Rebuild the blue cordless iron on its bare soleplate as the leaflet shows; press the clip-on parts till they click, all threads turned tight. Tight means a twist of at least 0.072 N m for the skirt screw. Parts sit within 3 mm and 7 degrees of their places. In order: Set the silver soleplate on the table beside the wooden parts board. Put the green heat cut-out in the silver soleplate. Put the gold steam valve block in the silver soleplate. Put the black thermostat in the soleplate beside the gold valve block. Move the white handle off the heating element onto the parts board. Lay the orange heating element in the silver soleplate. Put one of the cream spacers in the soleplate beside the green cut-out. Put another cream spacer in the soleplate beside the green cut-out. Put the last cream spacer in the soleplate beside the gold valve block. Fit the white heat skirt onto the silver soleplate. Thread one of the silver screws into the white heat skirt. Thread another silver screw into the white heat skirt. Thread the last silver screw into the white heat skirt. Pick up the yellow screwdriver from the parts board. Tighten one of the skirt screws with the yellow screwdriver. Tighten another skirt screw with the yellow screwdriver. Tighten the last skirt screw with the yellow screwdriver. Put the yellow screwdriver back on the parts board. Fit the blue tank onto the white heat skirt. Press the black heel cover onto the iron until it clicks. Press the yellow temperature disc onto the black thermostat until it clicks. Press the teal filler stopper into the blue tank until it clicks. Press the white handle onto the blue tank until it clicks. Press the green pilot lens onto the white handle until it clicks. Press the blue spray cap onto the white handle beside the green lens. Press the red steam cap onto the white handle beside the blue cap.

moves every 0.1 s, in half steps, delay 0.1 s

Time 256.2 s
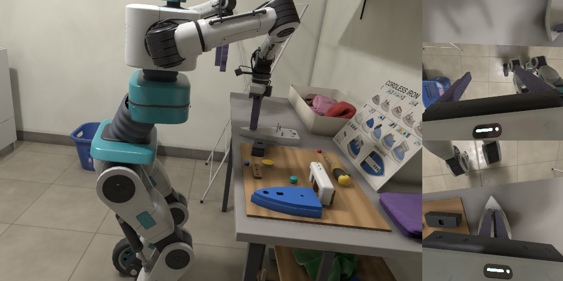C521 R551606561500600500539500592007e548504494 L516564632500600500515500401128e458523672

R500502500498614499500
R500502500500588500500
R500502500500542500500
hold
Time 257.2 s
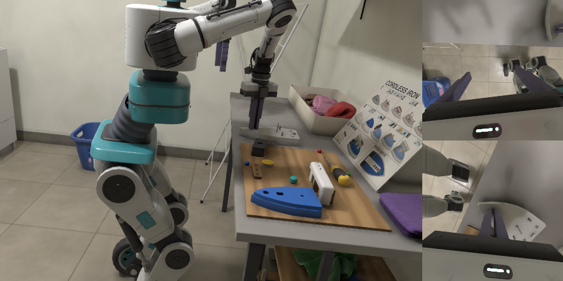C521 R551606561500600500595500532007e545499498 L516564632500600500515500401128e458523672

hold
R500498500500474500500
R500498500500430500500
R500500500500398500500
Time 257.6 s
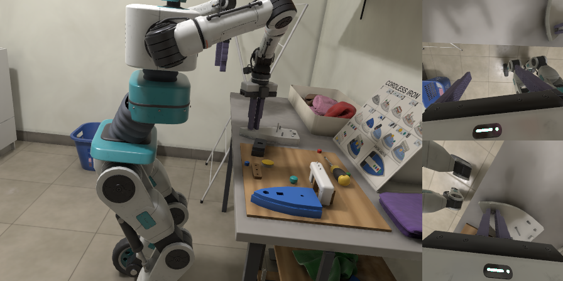C521 R551606561500600500589500546013e545499497 L516564632500600500515500401128e458523672

R500500500500390500500
R500500500500388500500
R500500500500388500500
R500500500500388500500
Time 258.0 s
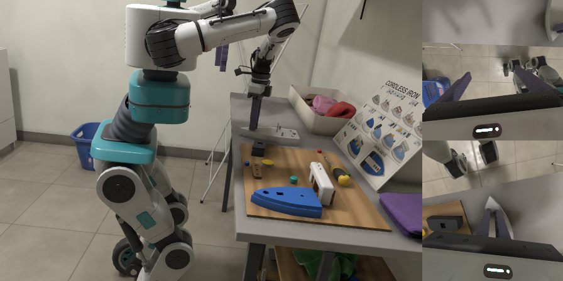C521 R551606561500600500525500597013e548504494 L516564632500600500515500401128e458523672

R500500500500388500500
R500500500500390500500
R500500500500390500500e505514494
R500500500500388500500
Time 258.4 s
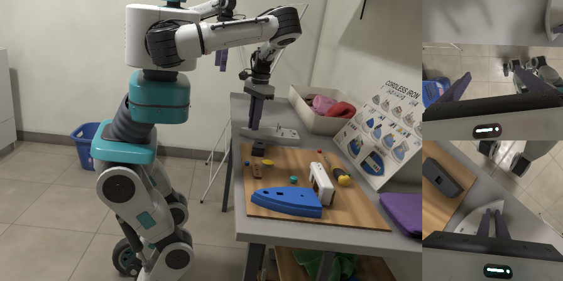C521 R551606561500600500444500583013e550509492 L516564632500600500515500401128e458523672

R500500500500388500500
R500500500499388502500
R502500501500388500500
R500502500500388500500
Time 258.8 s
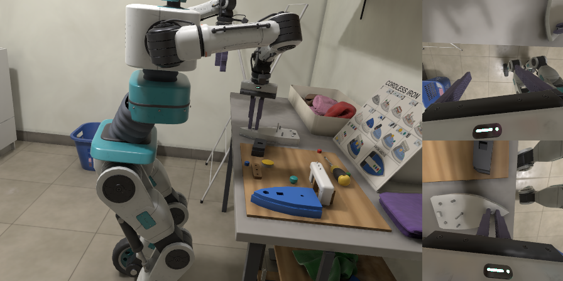C521 R551606561500600500403500523013e551513490 L516564632500600500515500401128e458523672

R500500500500388500500e502508494
R500500500500388500500
R500500500500390500500
R500500500499414502500
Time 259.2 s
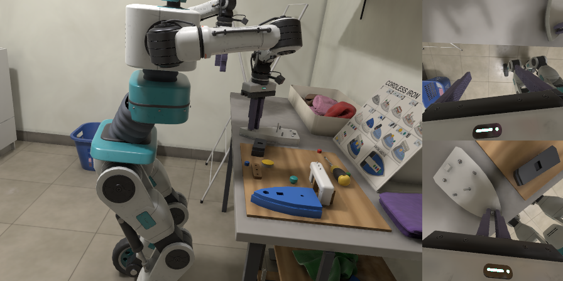C521 R551606561500600500425500434013e551515489 L516564632500600500515500401128e458523672

R500500500499458502500
hold
hold
hold
hold
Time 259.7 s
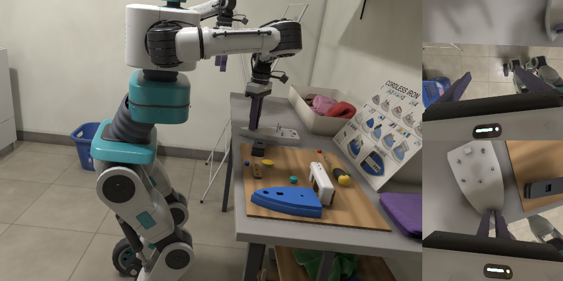C521 R551606561500600500447500415013e552517489 L516564632500600500515500401128e458523672

R500502500
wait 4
R500500500500500500486
hold
hold
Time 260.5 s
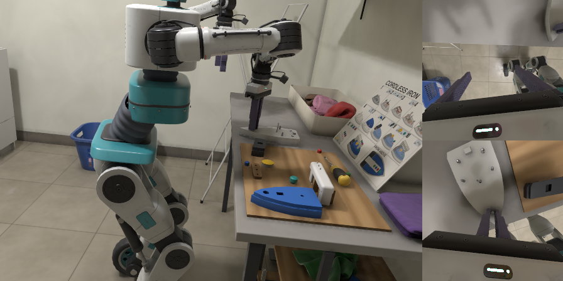C521 R551606561500600500447500415013e552517489 L516564632500600500515500401128e458523672

hold
hold
hold
R500500500500524500500
R500500500500570500500
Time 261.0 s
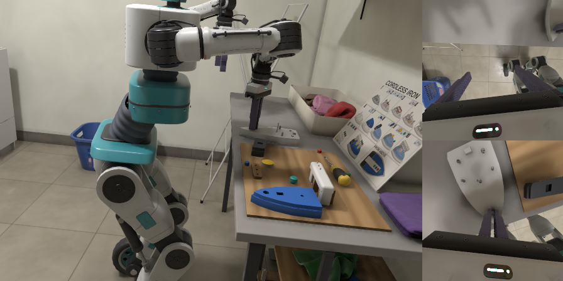C521 R551606561500600500445500416008e552517489 L516564632500600500515500401128e458523672

R500500500500600500500e496482505
R500500500500608500500
R500500500500610500500
R500500500498610499500
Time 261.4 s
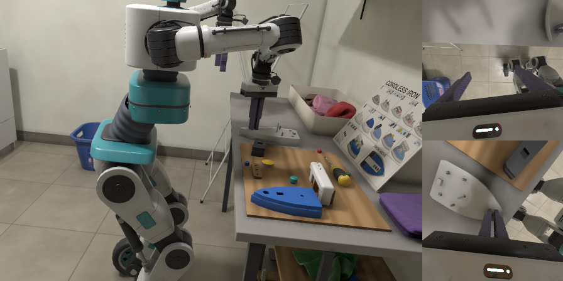C521 R551606561500600500403500475008e551514490 L516564632500600500515500401128e458523672

R498500499498610499500
R498500499500610500500
R498500499500610500500
R500500500500610500500
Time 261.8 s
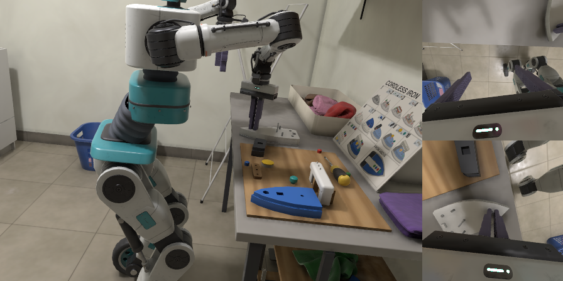C521 R551606561500600500411500546008e550512491 L516564632500600500515500401128e458523672

R499498502500610500500
R499498502500610500500e491476511
R500498500500612500500
R500498500500612500500
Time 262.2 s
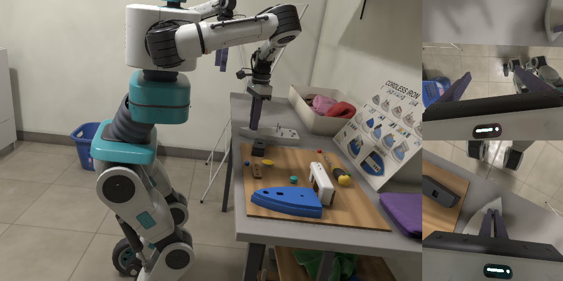C521 R551606561500600500475500597008e549508492 L516564632500600500515500401128e458523672

R500498500500610500500
R500498500500610500500
R500498500498610499500
R500498500498610499500
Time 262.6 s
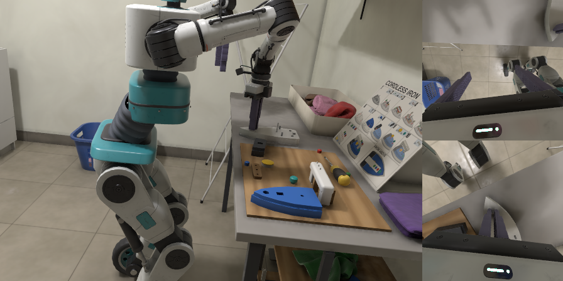C521 R551606561500600500564500577008e547503494 L516564632500600500515500401128e458523672

R500498500500586500500
R500498500502542501500
R501498498
hold
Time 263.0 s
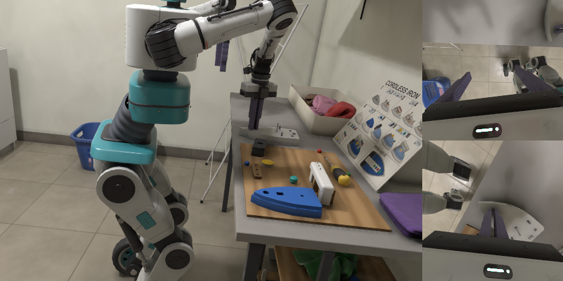C521 R551606561500600500593500538008e545500497 L516564632500600500515500401128e458523672

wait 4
R502496501
hold
hold
hold
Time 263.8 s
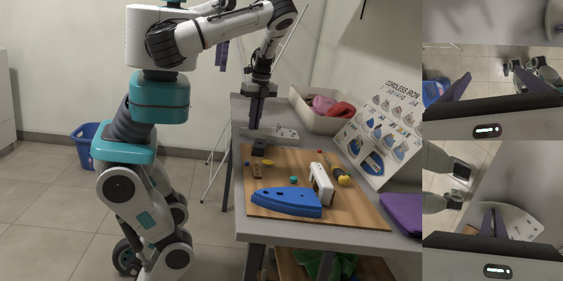C521 R551606561500600500593500537008e545500496 L516564632500600500515500401128e458523672

R500498500498500499511
hold
hold
hold
hold
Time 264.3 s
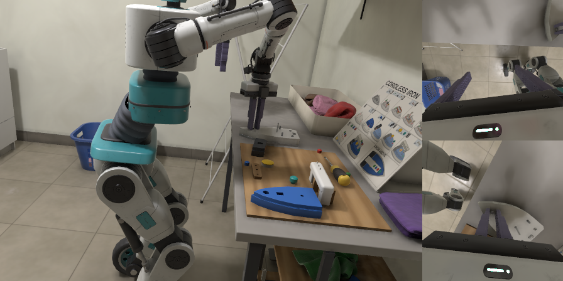C521 R551606561500600500593500537019e545500497 L516564632500600500515500401128e458523672

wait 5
R498502499
hold
hold
hold
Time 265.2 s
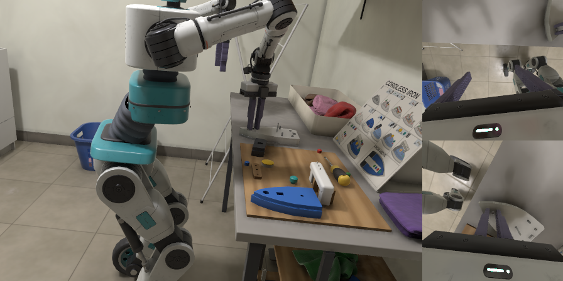C521 R551606561500600500593500537019e545500497 L516564632500600500515500401128e458523672

R504472495500496500528
R510446488498490499500
R526454462491468495500
R541478436486444492500
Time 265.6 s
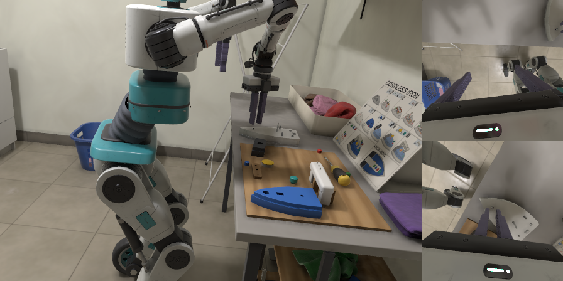C521 R552599559501600499590499543019e545497494 L516564632500600500515500401128e458523672

R553492425486434489500
R556494424486432486500
R555494426487432484500e496480451
R556494427488432483500
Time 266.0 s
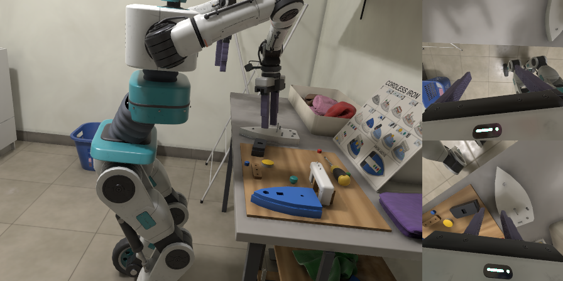C521 R562597544511599492563499577047e545494484 L516564632500600500515500401128e458523672

R555494429491434482500
R554494430494434482500
R554494433497432482500e495514391
R553492435499432482500e494546364
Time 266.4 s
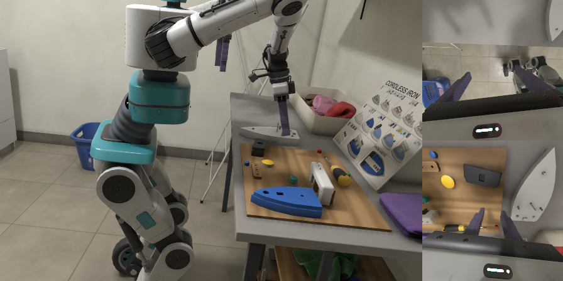C521 R576595527530595497510499599047e544490469 L516564632500600500515500401128e458523672

R553494435502434481500e481564351
R551496436505434481500e463568357
R547496438507436482500e448562371
R545494441508438483500
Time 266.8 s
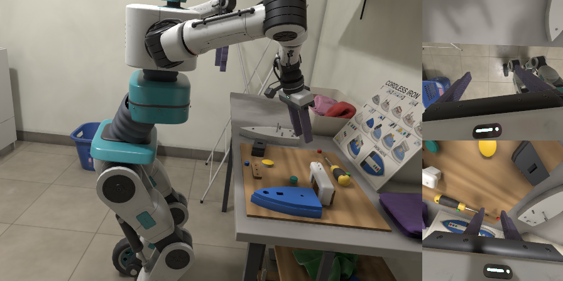C521 R586594514539591515466499594047e539503438 L516564632500600500515500401128e458523672

R540496447508444486500
R535496454510450488500
R532496457509452489500e462546454
R531496458509454489500e470556463
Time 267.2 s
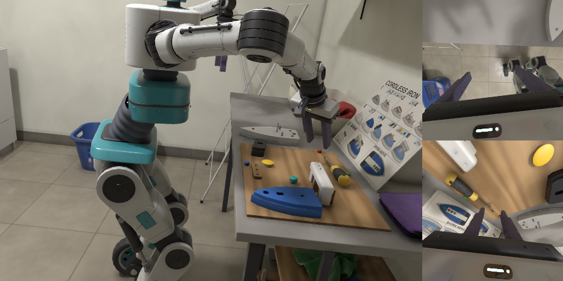C521 R595593501536584540427499568047e527512419 L516564632500600500515500401128e458523672

R528496459509454492500e480556477
R528496456511454493500e492550488
R529496451512448494500e507552501
R530496447515444494500e528546523 Le502500501
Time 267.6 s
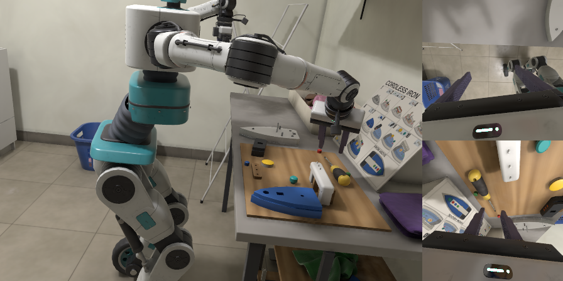C521 R602592491523579557408499539047e523524414 L516564632500600500515500401128e458523672

R528498453515448494500
R524496460512456494500
R516496474508472496500
R506498489504488498500
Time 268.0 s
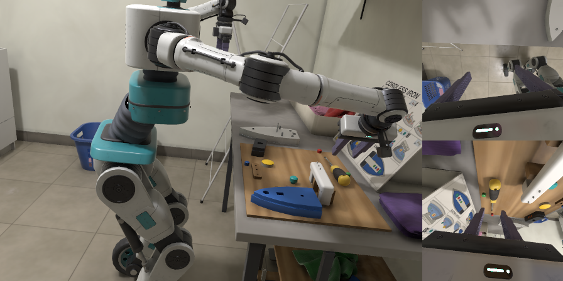C521 R607591482502571570400500504047e531532421 L516564632500600500515500401128e458523672

hold
hold
R501506498
R501530498
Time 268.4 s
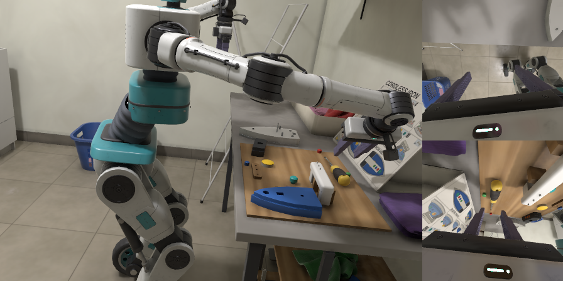C521 R607591481501570571400500501047e533533423 L516564632500600500515500401128e458523672

R500556500499502502500
R499570502
R500568500
R501552498
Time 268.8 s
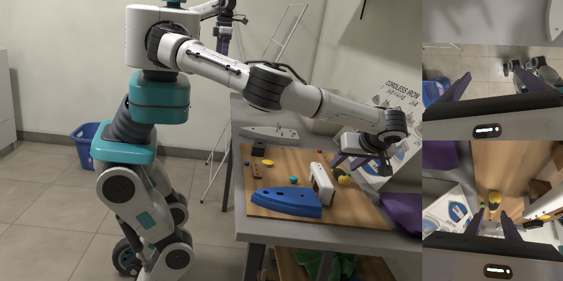C521 R607603481501571571400499501047e534537425 L516564632500600500515500401128e458523672

R500534500
R500516500
hold
hold
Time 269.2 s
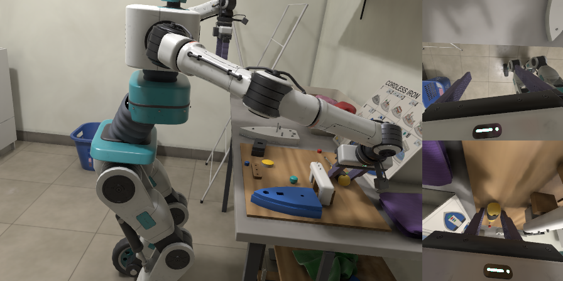C521 R607609481501571571400499502047e535541427 L516564632500600500515500401128e458523672

R500500500498500499460
R500500500498500499460
R500500500500500500460
hold
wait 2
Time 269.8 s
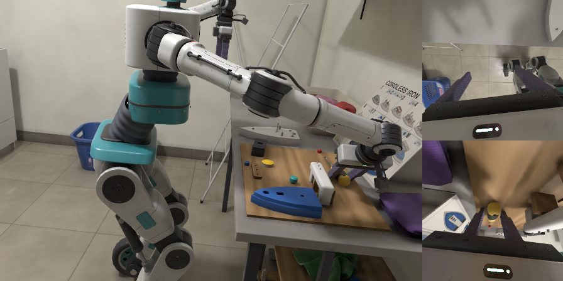C521 R607609481501571570400500502047e535541426 L516564632500600500515500401128e458523672

R500500500500500500460
R500500500500500500490
R500500500500500500490
R500500500500500500490
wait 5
R500470500
R497436503498496499500
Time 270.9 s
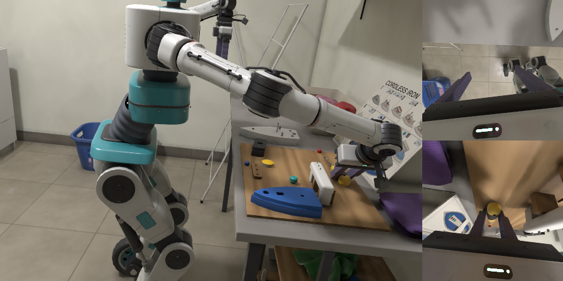C521 R607609481501571571400500502032e535541426 L516564632500600500515500401128e458523672

R489420520488480498500
R481424539480460497500e537446537
R477438554471446495500
R476448558466440491500
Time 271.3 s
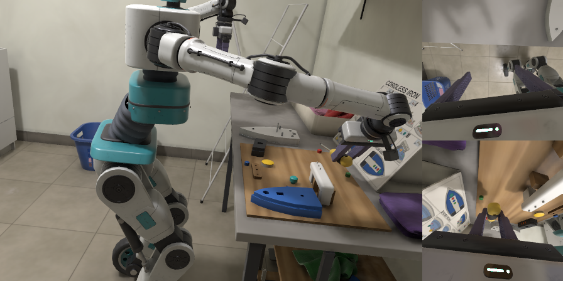C521 R605595485492577564401501486032e538532428 L516564632500600500515500401128e458523672

R477456561467438486500
R478456559470436483500
R481456559472436480500
R484456559475438477500
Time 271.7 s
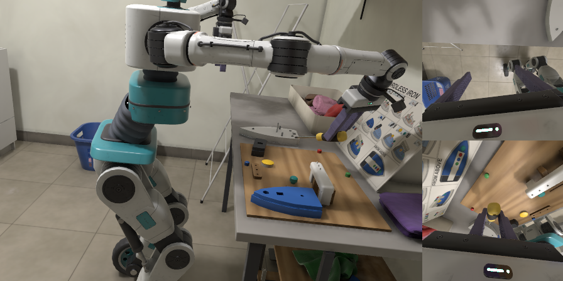C521 R601585496478589539415501448032e547522445 L516564632500600500515500401128e458523672

R485460560479438472500
R488462562483438471500
R490464564485438470500
R490466566489436468500e498458532
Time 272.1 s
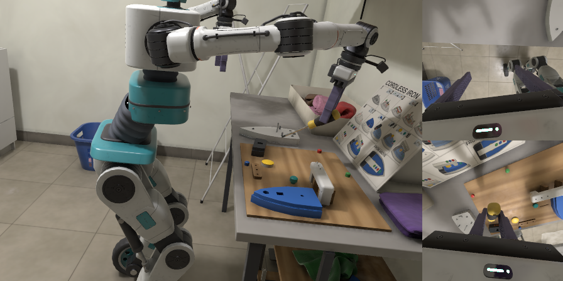C521 R597576509484598510450501414032e550512457 L516564632500600500515500401128e458523672

R492468568495436465500
R492468571499438466500
R492472573504438467500
R491476575506438467500
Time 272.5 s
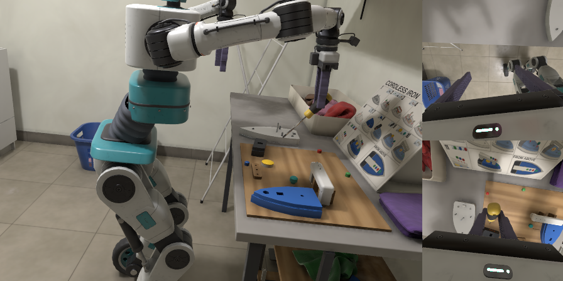C521 R595569524508600501496501400032e549504461 L516564632500600500515500401128e458523672

R490478576511438468500
R489480578515438468500
R487484580519438469500
R485488583523436472500
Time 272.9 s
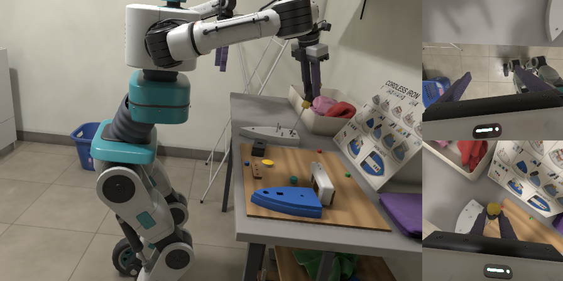C521 R593563543532593518549501413032e548504459 L516564632500600500515500401128e458523672

R482490583524438476500
R480494579526440480500e503536477
R484506561523452485500e504540483
R489516540516468490500
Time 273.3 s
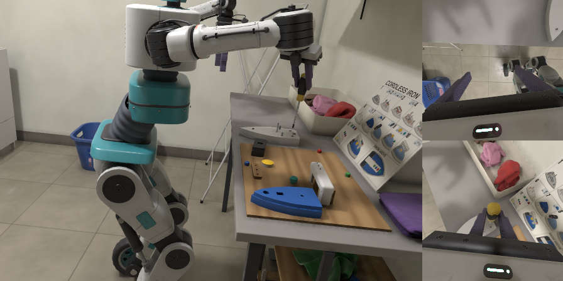C521 R589561561532580550583501445032e549510455 L516564632500600500515500401128e458523672

R494514521509484495500
hold
hold
hold
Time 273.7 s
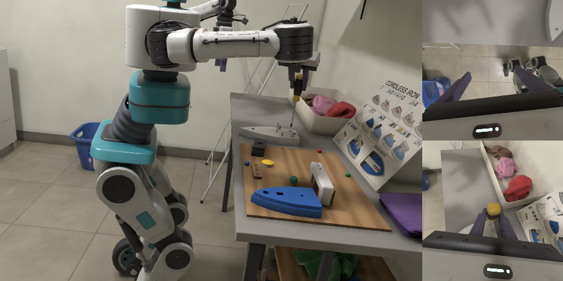C521 R588563567528574561591500458032e549516453 L516564632500600500515500401128e458523672

R501510498
R501522498
R500522500
R500516500
